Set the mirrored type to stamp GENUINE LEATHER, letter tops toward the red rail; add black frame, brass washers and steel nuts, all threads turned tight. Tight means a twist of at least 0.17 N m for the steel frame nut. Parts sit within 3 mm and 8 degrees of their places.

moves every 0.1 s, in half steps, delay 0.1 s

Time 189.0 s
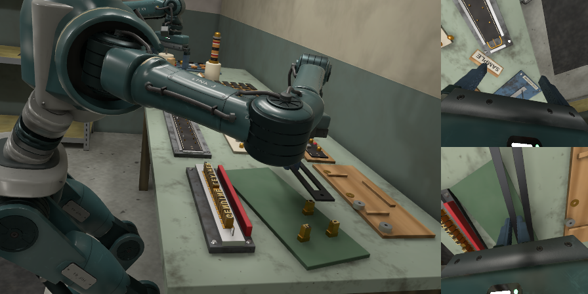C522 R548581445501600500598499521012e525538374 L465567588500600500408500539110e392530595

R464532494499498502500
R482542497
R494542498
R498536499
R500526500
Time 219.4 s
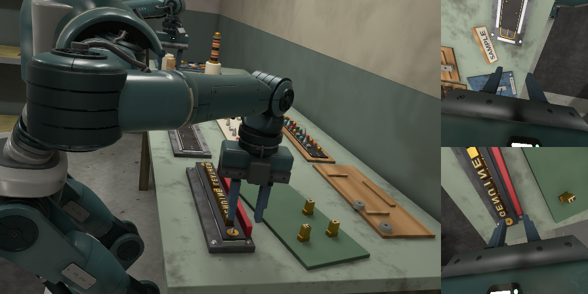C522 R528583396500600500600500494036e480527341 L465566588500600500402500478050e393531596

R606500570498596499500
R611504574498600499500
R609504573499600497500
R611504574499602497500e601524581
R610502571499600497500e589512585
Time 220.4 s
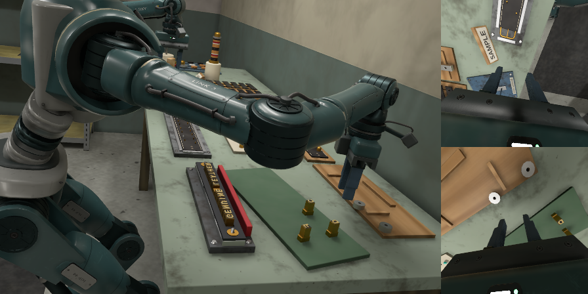C522 R584584433499600500475500403036e531539385 L465566588500600500402500478050e393531596

R541512522500536496500
R520512508500516496500
R508510501
hold
R501502498500500500500
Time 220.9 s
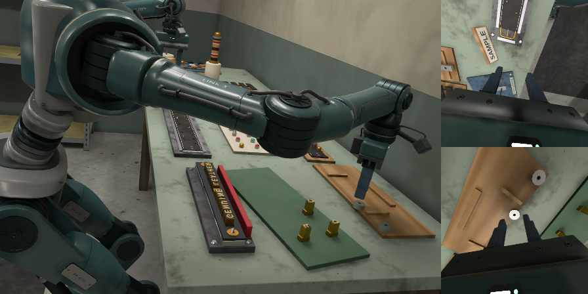C522 R591586438500600500453500412036e533540391 L465566588500600500402500478050e393531596

hold
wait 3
R497502501
R497508501
R497516501
R498524499
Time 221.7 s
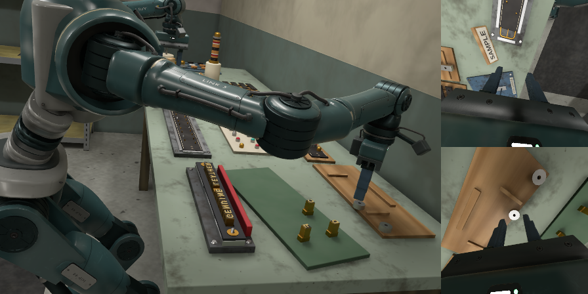C522 R591588438500600500453500412036e533541391 L465566588500600500402500478050e393531596

R498528499
R500526500
R499522502
R499514502
R500506500
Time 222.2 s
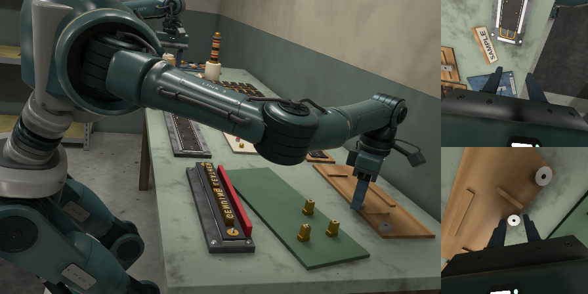C522 R591594438500600500453500412036e533543390 L465566588500600500402500478050e393531596

hold
R500504500500500500479
hold
hold
hold
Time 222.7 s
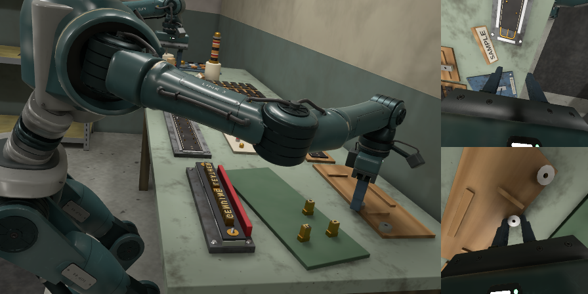C522 R591594438500600501453501412024e532543390 L465566588500600500402500478050e393531596

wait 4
R499494497
R496480499
R488460502
R474448507
R445456513
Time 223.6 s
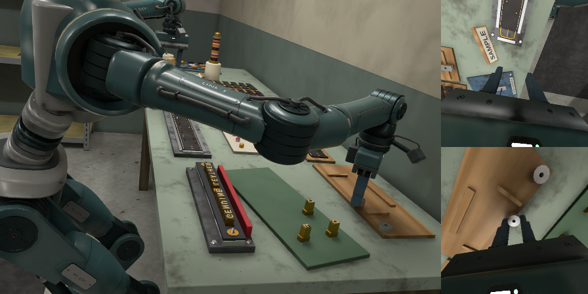C522 R589589438500600500453500412024e532541388 L465566588500600500402500478050e393531596

R415470518
R390484523
R371494527
R365500526
R364500528501498503500
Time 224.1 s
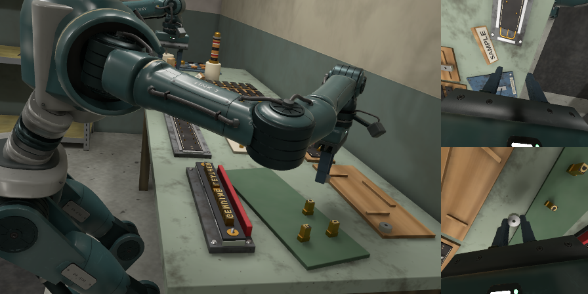C522 R562583444501600500453500412024e527541377 L465566588500600500402500478050e393531596

R364500528
R364500528
R366500529e506498511
R369500528
R374500526500498504500
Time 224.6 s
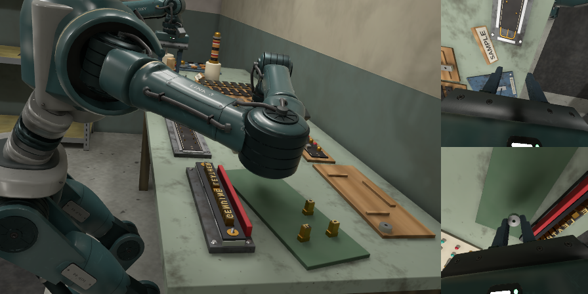C522 R527583451501600500454501411024e527542378 L465566588500600500402500478050e393531596

R388502523
R415504518
R448506512
R476504506
R492504503
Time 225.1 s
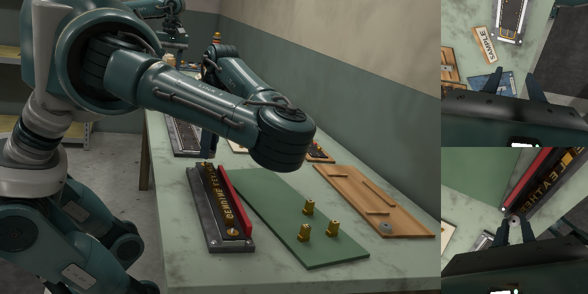C522 R505584456500600500455500411024e531544387 L465566588500600500402500478050e393531596

hold
R500500500
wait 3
R500502500
R499504502
R499510502
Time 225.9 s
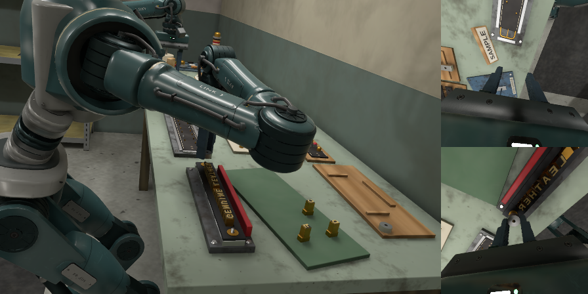C522 R504584456500600500455500411024e531545387 L465566588500600500402500478050e393531596

R501514503
R500516500
R500516500
R500512500
R500506500
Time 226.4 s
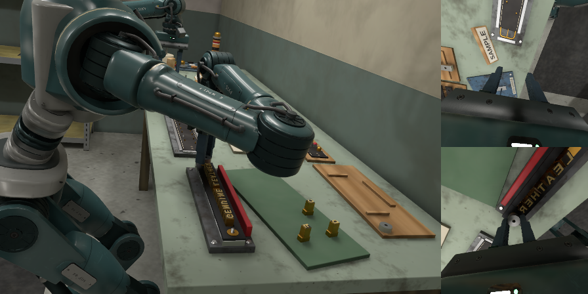C522 R504588456500600500455500411024e530547387 L465566588500600500402500478050e393531596

hold
hold
R500504500500500500510
R500504500500500500506
hold
hold
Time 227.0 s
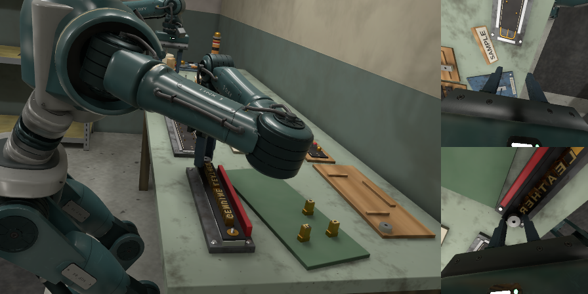C522 R504589456500600500455500411030e530547387 L465566588500600500402500478050e393531596

R500494500
R500488500
R510480495500492500500
R528472489500480500500
R554474478501462498506
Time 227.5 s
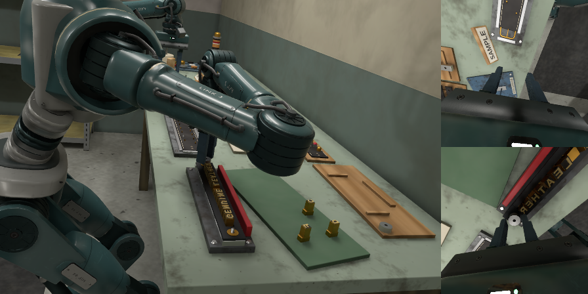C522 R507585455499600500461500408030e530544385 L465566588500600500402500478050e393531596

R584484466501440498500
R600494458500426500500
R608500454500420500500
R613502454500416500500
R615504453501414498500
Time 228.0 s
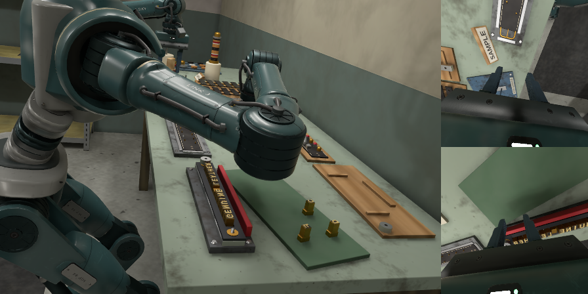C522 R533583444499600500525500403036e523541371 L465566588500600500402500478050e393531596

R615504453501414498500
R615504453501414498500e495490491
R618502452501412498500
R618502452501412498500
R620504453501410498500
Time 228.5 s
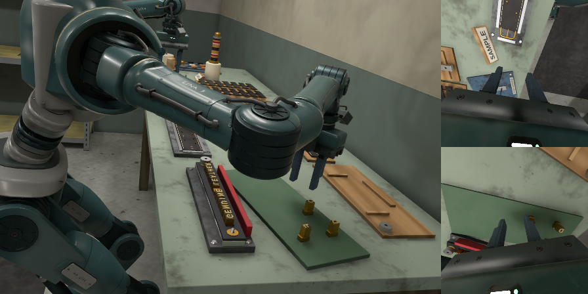C522 R564583431499600500586501450036e522540370 L465566588500600500402500478050e393530596

R620504453499410497500
R617504454499412497500
R609504457499418497500
R596506463501428498500
R570510474498446499500
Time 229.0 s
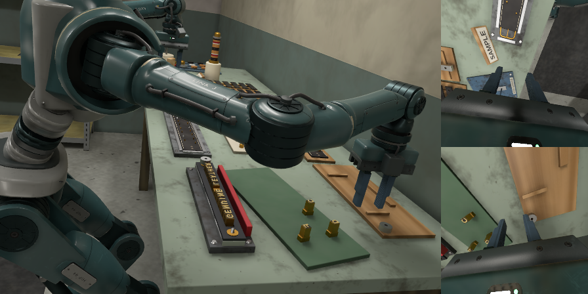C522 R593584419499600501597500522036e529539381 L465566588500600500402500478050e393530595

R544514485498466499500
R521512495499484497500
R507508498
R501504503
R499502502500500500500
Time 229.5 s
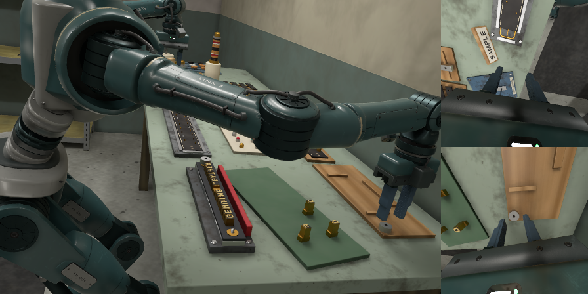C522 R599587417500600500593500538036e531539385 L465566588500600500402500478050e393530595

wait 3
R500500500
R501502498
R501506496
R500512496
R500520496
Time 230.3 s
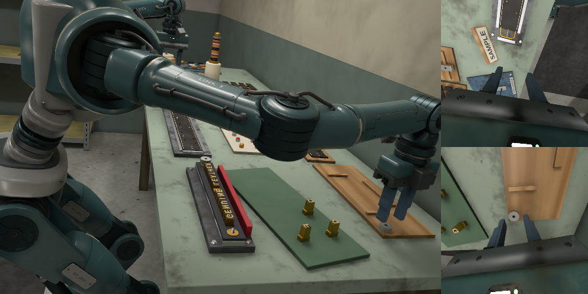C522 R599588416500600500593500538036e531539385 L465566588500600500402500478050e393530596

R501526498
R500526500
R500522500
R500514500
R500508500
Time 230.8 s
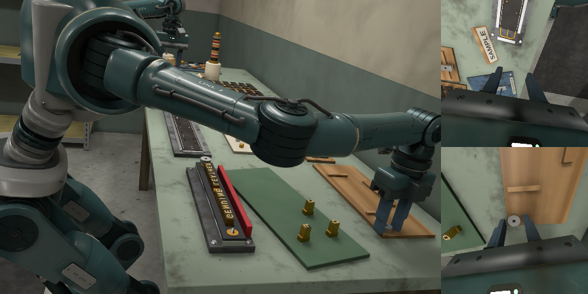C522 R599594416500600500593500537036e531542385 L465566588500600500402500478050e393530596

hold
hold
R500504500500500500479
hold
hold
hold
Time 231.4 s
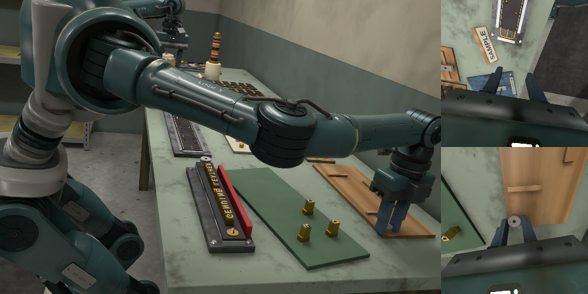C522 R599594416500600500593499537024e530542385 L465566588500600500402500478050e393530596

hold
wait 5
R500492500
R498480499
R492462499500496500500
R479450494500494500500
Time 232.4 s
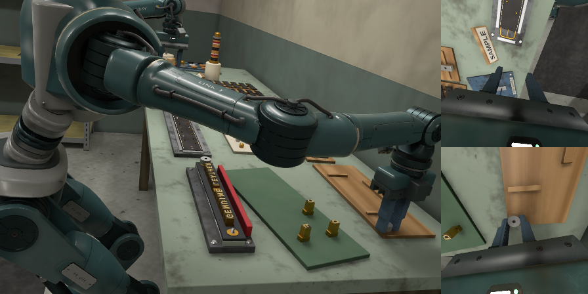C522 R599592416500600500593500538024e530540384 L465566588500600500402500478050e393530596

R453456484499488502500
R426466475501480503500
R401482468502474501500
R382494460502470501500
R374500459501468503500
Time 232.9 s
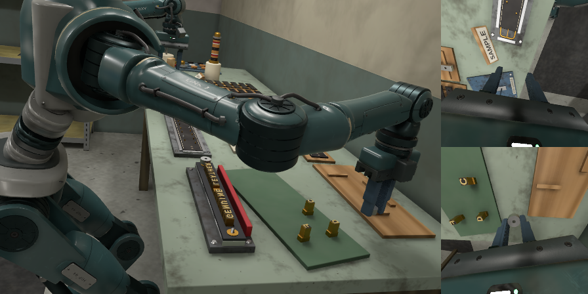C522 R581583410501600500585499553024e517538364 L465566588500600500402500478050e393530596

R372500458500466504500
R372500458499466502500
R372500458501468503500
R374500459501468503500
R378500461501468503500e384468450
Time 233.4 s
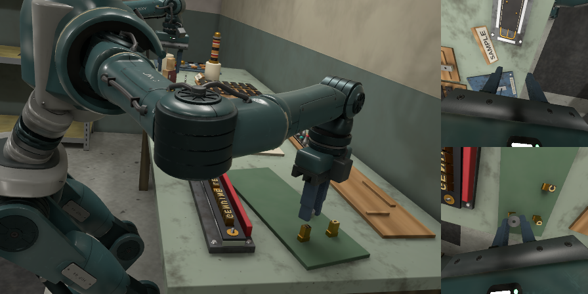C522 R547583399501600500565500576024e491530344 L465566588500600500402500478050e393530596

R386500462501470503500
R401500468501474503500
R430504477499480502500
R456506487500488500500
R481506495
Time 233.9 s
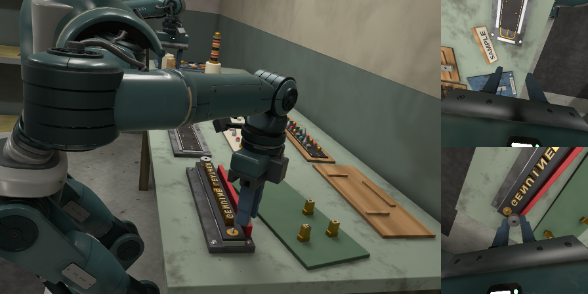C522 R522583390500600500546500589024e467524339 L465566588500600500402500478050e393531596

R493504497
hold
hold
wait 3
R501502498
R501504498
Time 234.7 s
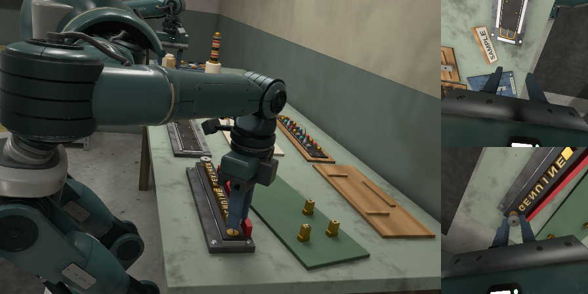C522 R521584390500600500545500589024e466524339 L465566588500600500402500478050e393531596

R501510498
R501514498
R500516500
R500516500500498500500
R500512500
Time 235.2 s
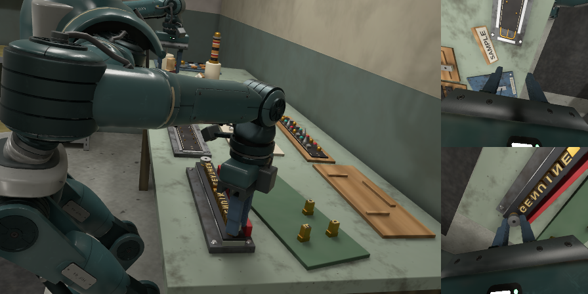C522 R521588389500600500545500589024e466523339 L465566588500600500402500478050e393531596

R500506500
hold
hold
L505502487500498500500
L511504468500494500500
L519506441500490500500
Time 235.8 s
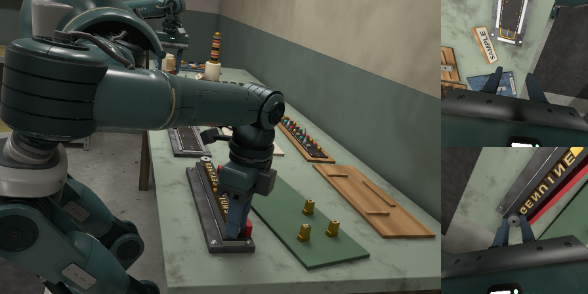C522 R521588389500600500545500589024e466523339 L465567586500600500403500477050e394531596

L527510416500484500482
Re498500499 L533512395500480500500e568496514
L535514385500478500500
L537514379500476500500
L537514379500474500500
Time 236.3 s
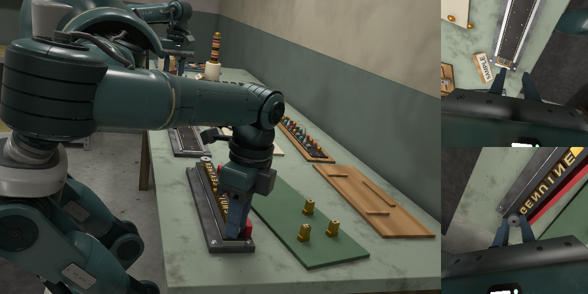C522 R521588389500600500545500589024e466523339 L473570560500600501408500461032e414530599

L537514379500474500500
L537514379498476499500e634496475
L538516377498476499500e638494462
R500504500 L537514379500476500500e638492445
L537514379500476500500
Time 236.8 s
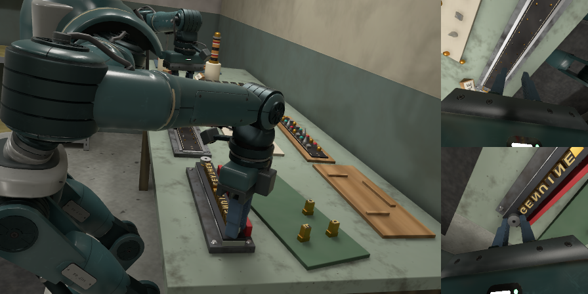C522 R521588389500600500545500589024e466523339 L483574528500600501419500442032e452529591

L538514377498474499500
L538514377498474499500
L537514379498476499500
L539514380499476497500
L539514378499476497500
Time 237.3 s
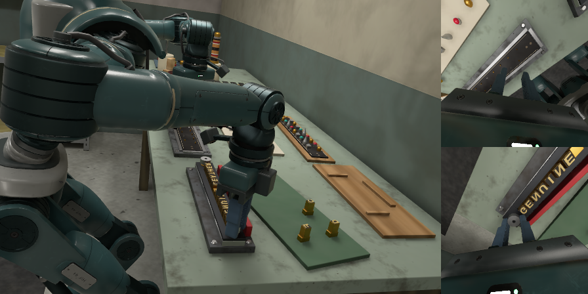C522 R521588389500600500545500589024e466524339 L493578495500600500434500425032e481529565

L539514378500476500500
L539514380500476500500
L536514392498478499500
L532512407498482499500
L523510436498486499500
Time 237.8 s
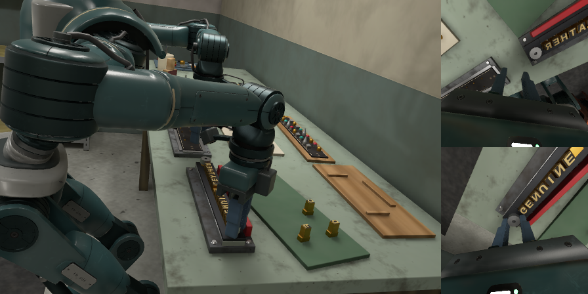C522 R521588389500600500545500589024e466524339 L502582464499600501451500413032e493530535

L514510460499492497500
L509508482499496497500
hold
hold
hold
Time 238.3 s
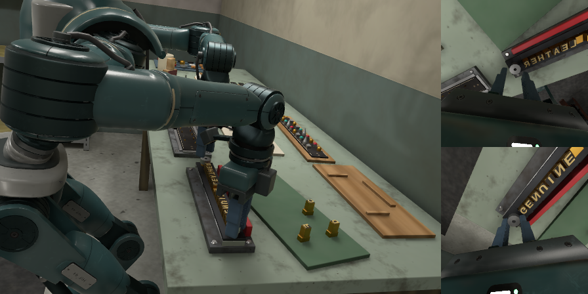C522 R521588389500600500545500590024e466524339 L505583456500600500456501410032e493531530

hold
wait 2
L500502500
L500504500
L500510500
L500516500
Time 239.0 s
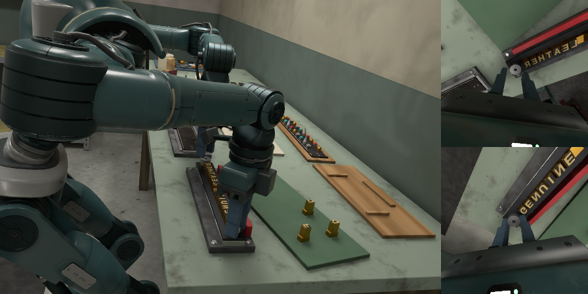C522 R521588389500600500545500590024e466524339 L505584456500600500455500410032e493531530

L501520498
L501520498499500502500
L500516500
L502510501
L502506501
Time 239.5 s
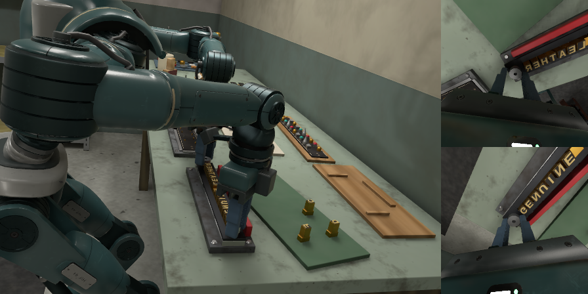C522 R521588389500600500545500590024e466524339 L505589456500600500455500410032e493533530

hold
hold
hold
R501502498500550500500 L502500501500550500483
R499500497500600500500e497502501 L504500501500600500500
R497500497500622500500 L503500503498620499500
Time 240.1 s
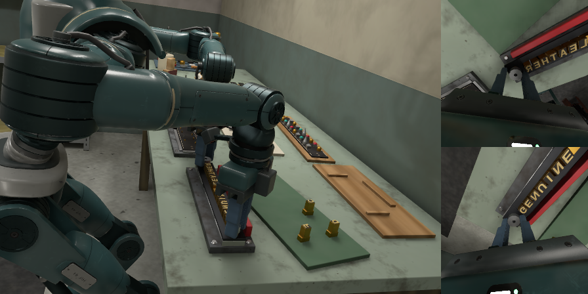C522 R521588389500600500564500577024e466523339 L505589456500600500435500424027e493533530

R496500499500622500500 L505500504498620499500
R496500499498620499500e497500501 L505500504500620500500
R496500500500620500500 L506500502500622500500
R497500501500622500500 L506500502500622500490
R497500501500614500500e501500503 L506500500500612500500
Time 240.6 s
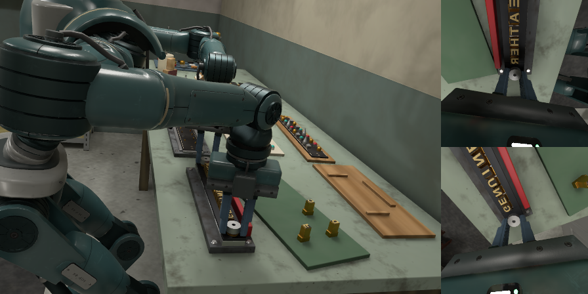C522 R520588389500600500597500476024e464523339 L506589457500600500403500524023e493533530

R499500502500572500500 L504500501500572500500
R500500500500526500500 L504500501
L503500503500504500500
hold
hold
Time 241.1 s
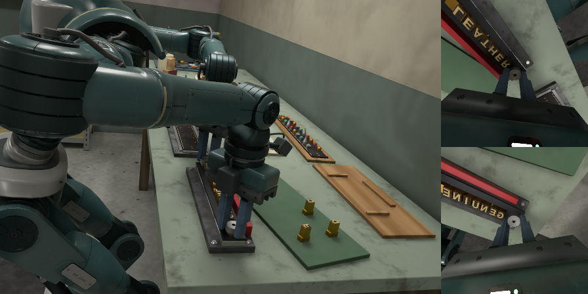C522 R519588389500600500578500437024e464523339 L506589456500600500422500563023e493533530

R503500499500450500510 L501500503500450500510
R504500500500402500507 L499500504500400500508
R504500500500380500500e504508500 L497500503500378500500
R504500500500380500500 L496498500502380501500
R504500500500378500500 L496500499502380501500
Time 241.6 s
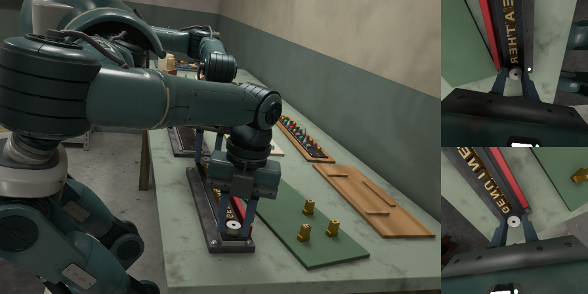C522 R520588389500600500599500512031e465524339 L506589457500600500401500488031e493533531

R504500501500380500500 L496500499500378500500
R505500504502380501500e508502501 L494500498501380498500
R503500503500396500485 L497500497502396501484
R500500500500478500500 L501500498500478500500
R499500497500568500500e494504498 L502500501500568500500
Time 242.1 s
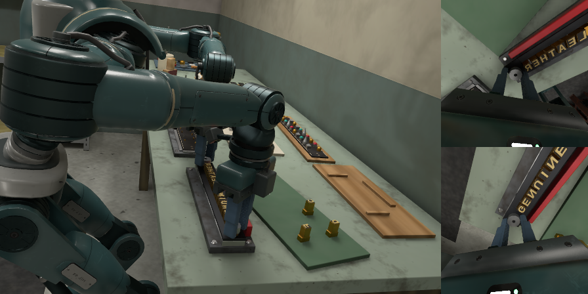C522 R521588389500600500559500581024e466523339 L505589456500600500441500419023e493533530

R497500497500612500500 L504500506500612500500
R496500499500620500500 L505500504500620500500e500504500
R496500499497620501500 L505500504500620500500
R496500500497622501500 L506500502500622500500
R495500502500620500500 L506500502500622500500
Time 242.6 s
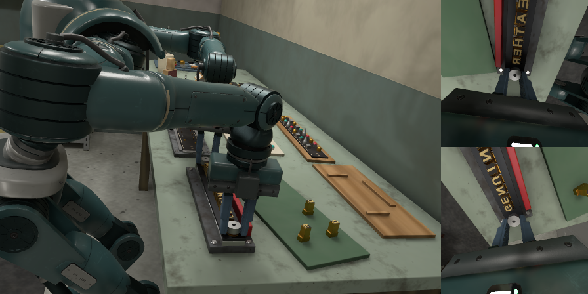C522 R520588389500600500599500487024e465524339 L506589456500600500401500512023e493533530

R497500503500604500510 L506500500498606499510
R499500502500522500507 L504500501500524500507
R503500499500434500500e499508497 L497500501500434500500
R503500497500390500500 L496500500500390500500
R504500500500380500500 L496500500500380500500
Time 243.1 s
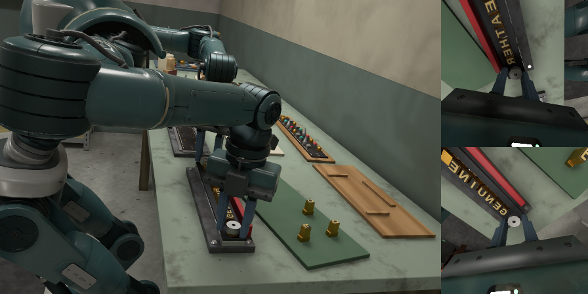C522 R520588389500600500599500489031e465524339 L506589457500600500401500511030e493532531

R506500502500378500500 L496500500500380500500
R506500502502380501500e506502500 L496500499502380501500
R504500501502380501500 L496500499502378501500
R504500501500396500485 L496500499500396500485e500506500
R502500501500476500500 L498500499500478500500
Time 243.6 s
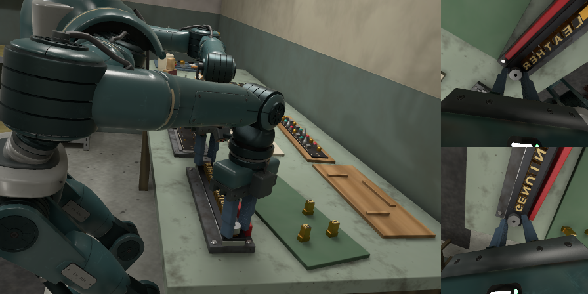C522 R521588389500600500557500582027e466523339 L505589456500600500443500418030e493533530

R499500497500568500500e494506498 L502500501500568500500
R496500499500612500500 L506500502500610500500
R496500499500622500500 L506500502498620499500
R496500500500620500500 L506500500498620499500
R496500500498620499500e496500500 L506500500500622500500
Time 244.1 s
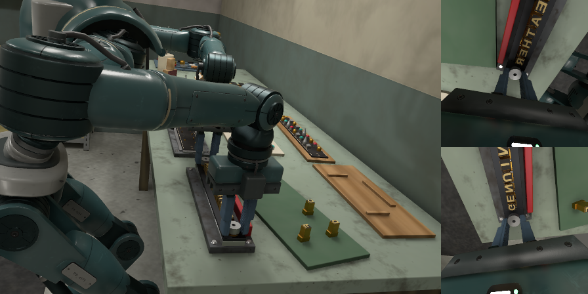C522 R520588389500600500600500508024e465523339 L506589457500600500400500492023e493532531

R495500502498620499500 L504500500500620500500
R497500503500604500510 L504500500498604499510
R499500502500522500506 L502500501500522500507
R503500499500432500500e501506498 L499500502500432500500
R505500498500388500500 L496500500500388500500
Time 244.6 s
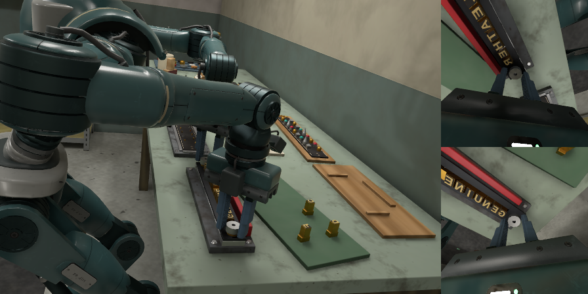C522 R519588389500600500595500468030e464523339 L506589457500600500405500531030e493532531

R504500500500380500500 L494500500500380500500e500510500
R504500501500380500500 L496500500502380501500
R506500502502380501500 L496500499502378501500
R506500502502380501500 L497500497500380500500
R504500501500396500485e504506500 L497500497500396500485
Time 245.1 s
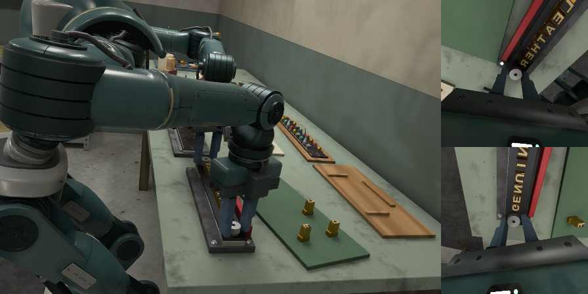C522 R521588389500600500571500571030e466523339 L505589456500600500429500429030e493533530

R500500500500478500500 L500500500500478500500
R497500497500568500500 L502500501500568500500
R496500499500612500500 L505500504500612500500
R496500499500620500500e494500500 L505500504500622500500
R496500500500622500500 L506500502498622499500
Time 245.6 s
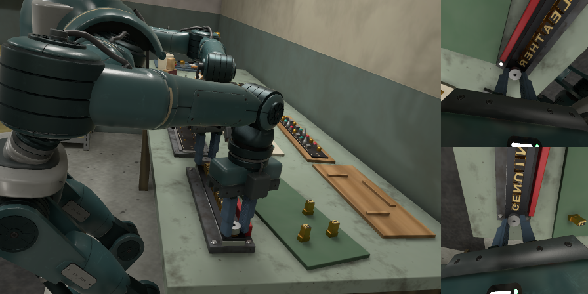C522 R520588389500600500595500530024e465523339 L505589457500600500405500470024e493533530

R496500500498620499500 L506500502498620499500
R495500502497620501500e500498500 L506500500498620499500
R497500503500614500500 L504500500500612500500
R499500504500572500500 L504500500501570498500
R499500502 L502500501501526498500
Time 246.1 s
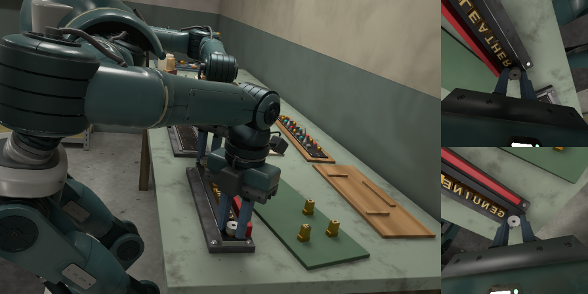C522 R519588389500600500579500439024e464523339 L506589456500600500421500561024e493533530

hold
L502500501500500500500
hold
hold
R502500501500450500510e499508497 L499500502500450500510
R504500500500402500506 L499500504500400500507
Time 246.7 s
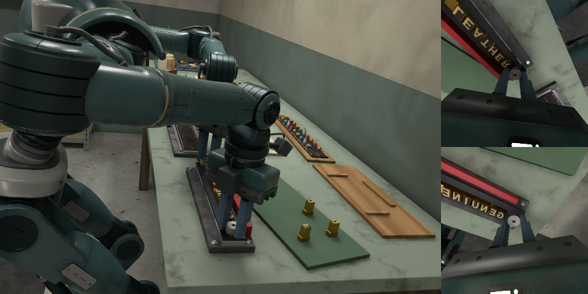C522 R519588389500600500585500448024e464523339 L506589457500600500415500552026e493533530

R504500500502380501500 L496500500500380500500
R505500498502378501500 L496500500502378501500
R504500500502378501500e504504500 L496500499502378501500
R506500502500378500500 L496500499503378499500
R506500502501380498500 L494500498501382498500
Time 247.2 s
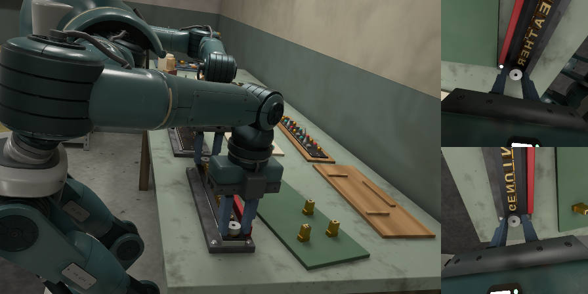C522 R521588389500600500585500553030e466523339 L505589457500600500416500446030e493532530

R504500501500396500485e504504500 L496500499500396500485
R500500500500480500500 L500500500500478500500
R498500499500566500500 L502500501500566500500
R496500499500612500500 L505498504500612500500
R496500499500620500500e494502500 L506498502500620500500
